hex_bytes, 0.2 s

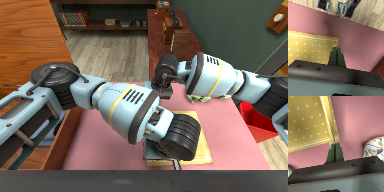R 33 448 303, -20 98 -1, -98 -20 -4, 2. L 38 448 85, -18 98 0, -98 -18 -1, 2. Base. Head 0 52. Camera 537, 0 79 62, 100 0 0

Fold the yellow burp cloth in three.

7F7688823774800809FFF8046A283777A80A7FCF9B800800800800800
